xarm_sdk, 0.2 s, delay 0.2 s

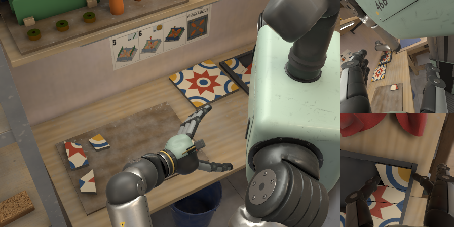R -48 -698 34, -17 -16 -97, -80 60 4, 75, tips 0 -50 145, 23 90 139, 0 43 147, -23 83 143. L 203 -27 371, -63 -74 -25, -53 64 -56, 126, tips 0 76 145, 23 -74 147, 0 -74 147, -23 -74 147. Camera 207 641 1190, 10 -66 -74, -99 -16 0
right.set_servo_cartesian([-48.0, -697.8, 34.5, 177.5, -13.5, -126.4])
right.set_gripper_position(503)
right.move_thumb(0.0, -49.6, 144.9)
right.move_index(23.0, 89.8, 139.4)
right.move_middle(0.0, 42.7, 146.8)
right.move_ring(-23.0, 82.7, 142.9)
left.set_servo_cartesian([203.1, -27.0, 370.7, -114.3, -52.4, 159.3])
left.set_gripper_position(850)
left.move_thumb(0.0, 75.7, 144.9)
left.move_index(23.0, -74.1, 146.5)
left.move_middle(0.0, -74.1, 146.5)
left.move_ring(-23.0, -74.1, 146.5)

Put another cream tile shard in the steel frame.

right.set_servo_cartesian([-47.2, -696.8, 47.2, 177.5, -13.5, -126.4])
right.set_gripper_position(395)
right.move_thumb(0.0, -39.1, 144.9)
right.move_index(23.0, 102.8, 129.4)
right.move_middle(0.0, 34.6, 146.8)
right.move_ring(-23.0, 102.7, 128.9)
left.set_servo_cartesian([203.2, -27.3, 370.7, -114.1, -52.3, 159.1])
